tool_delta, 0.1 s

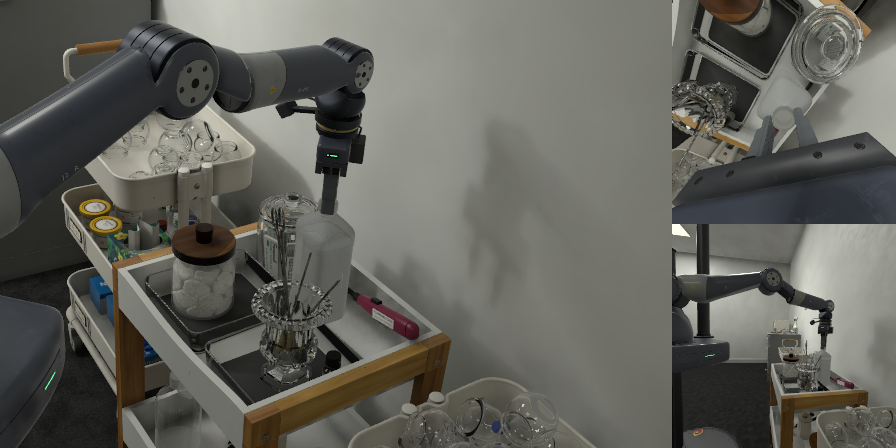R 57 716 1261, -1 100 0, 9 0 100, 30. Camera 1515, 5 51 86, 100 -10 0

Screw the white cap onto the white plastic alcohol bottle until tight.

R501498511501501543470
